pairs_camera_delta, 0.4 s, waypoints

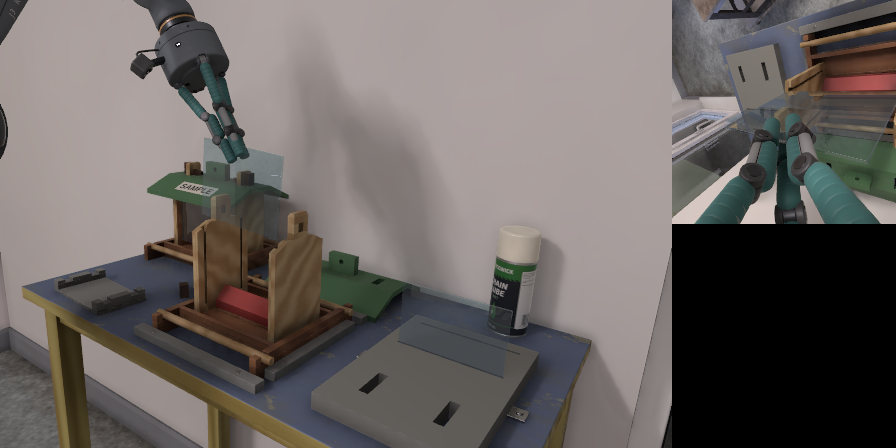R -152 -111 774, 43 90 -10, -89 44 11, 8. Base. Camera 385, 5 -97 -26

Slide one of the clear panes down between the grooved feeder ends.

position x=+0 y=+14 z=+3 rotation rx=+0.0 ry=+0.0 rz=-0.1 grip=-7 | base forward=+0 left=+0 turn_left=+0.0
